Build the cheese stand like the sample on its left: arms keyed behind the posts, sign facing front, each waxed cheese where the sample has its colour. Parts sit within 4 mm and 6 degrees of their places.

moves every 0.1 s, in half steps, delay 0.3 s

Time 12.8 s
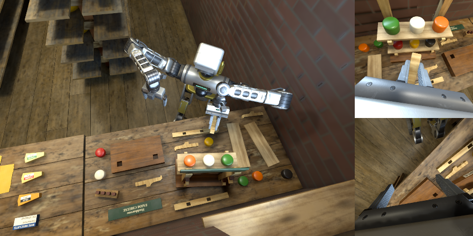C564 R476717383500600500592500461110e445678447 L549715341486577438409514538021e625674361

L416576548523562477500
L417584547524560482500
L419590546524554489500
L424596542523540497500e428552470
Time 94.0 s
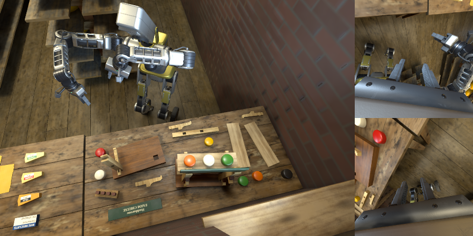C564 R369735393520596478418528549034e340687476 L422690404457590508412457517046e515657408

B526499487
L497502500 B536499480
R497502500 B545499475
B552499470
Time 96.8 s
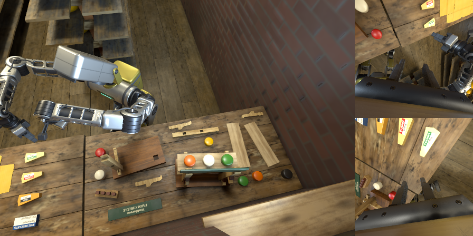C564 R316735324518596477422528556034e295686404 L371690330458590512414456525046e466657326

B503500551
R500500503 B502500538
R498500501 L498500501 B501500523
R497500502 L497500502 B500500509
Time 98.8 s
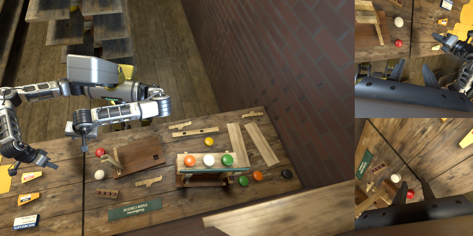C564 R350735292525596484408528527034e303686363 L400690316457590498410456495046e489657343

B501500518
B501500518
B501500518
B501500518
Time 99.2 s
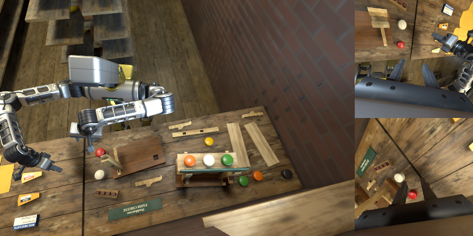C564 R357735288525596486407528523034e306686357 L404690315457590495411456490046e493657346

B501500518
B501500517
B500500516
B500500516
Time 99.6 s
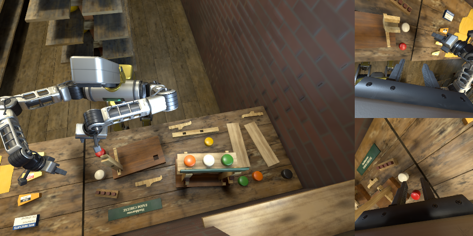C564 R364735284526596487406528517034e308686351 L410690314457590493411456485046e496657350

B501500515
B501500514
B501500513
B501500512
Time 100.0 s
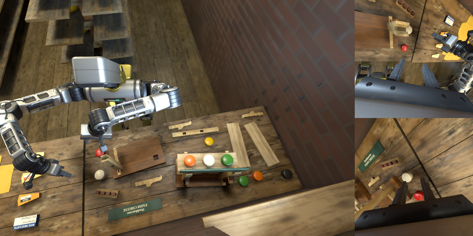C564 R369735282527596488405528513034e311686345 L414690313457590491412456481046e499657353

B501500511
B500500509
B500500508
B500500506
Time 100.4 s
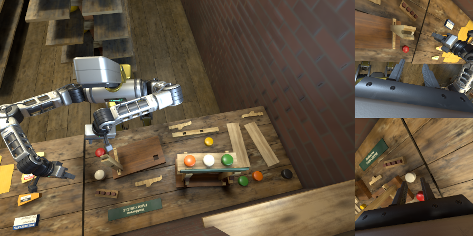C564 R375735280527596489404528509034e314686341 L418690313458590489413456477046e501657356

B500500505
B500500503
hold
hold
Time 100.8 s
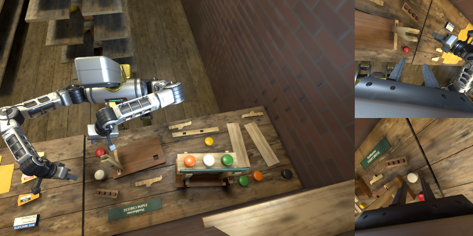C564 R377735279527596490404528507034e315686339 L420690313458590489413456476046e502657358

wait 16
B500500501
B500500504
B501500507
B501500511
B501500513
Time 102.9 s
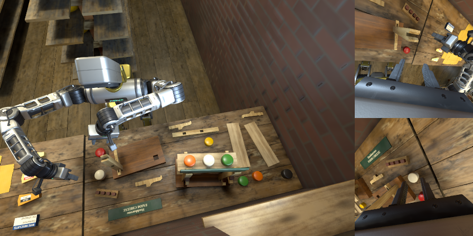C564 R378735279527596490404528507034e315686338 L420690313458590488413456475046e502657358

B501500515
B501500516
B502500516
B502500514
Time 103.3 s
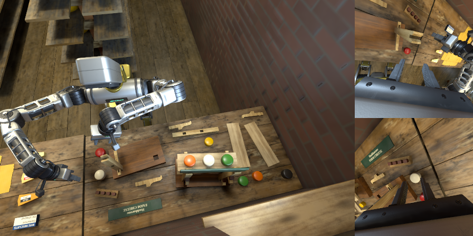C564 R382735277528596491404528504034e318686334 L423690313458590487414456472046e504657361

B502500512
B500500487
B499499473
B499499478
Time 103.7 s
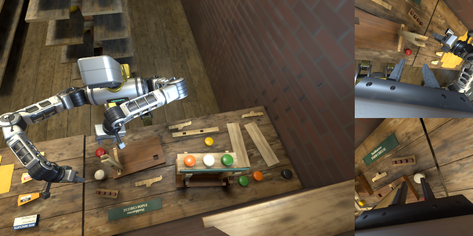C564 R388735276528596492404528499034e321686330 L428690313459590485416456469046e506657364

hold
hold
hold
hold
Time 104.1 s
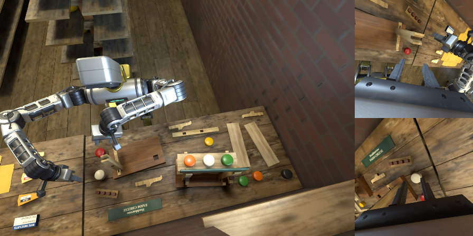C564 R381735277528596491404528504034e318686335 L423690312459590487414457473046e504657360

hold
hold
hold
hold
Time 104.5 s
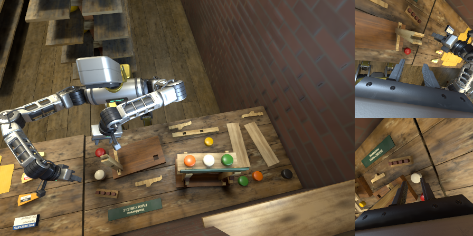C564 R382735277528596491404528504034e318686335 L423690312458590487414456473046e504657360

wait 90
B500500501
B500500500
hold
hold
hold
hold
hold
hold
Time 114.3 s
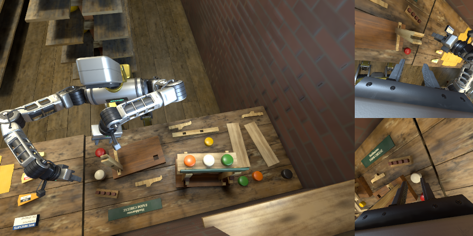C564 R382735277528596491404528504034e318686335 L423690312458590487414456473046e503657360

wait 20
B500500499
B500500495
B499500491
B499500491
B500500500
B501500505
B501500507
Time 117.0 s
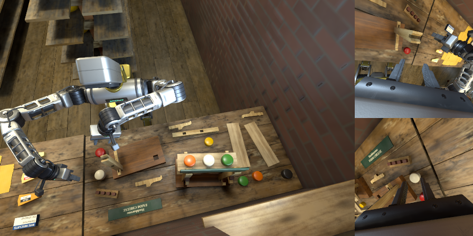C564 R379735278528596490404528506034e316686338 L421690313458590488414456474046e502657359

B500500508
B501500511
B501500514
B502500516
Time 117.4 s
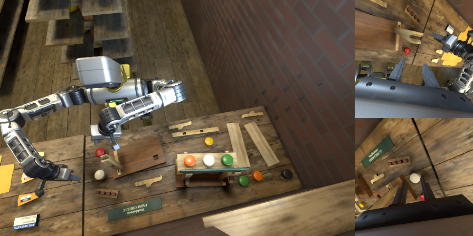C564 R381735277528596491404528504034e317686335 L423690313458590487414456473046e503657360

B502500516
B502500516
B502500515
B500500489
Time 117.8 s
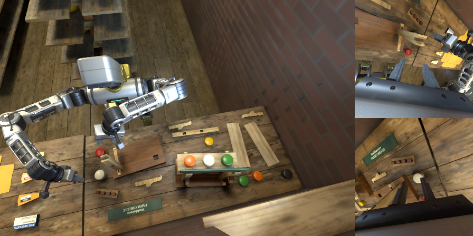C564 R387735276528596492404528500034e321686331 L427690313459590485415456469046e505657363

B499500473
B499499475
hold
hold
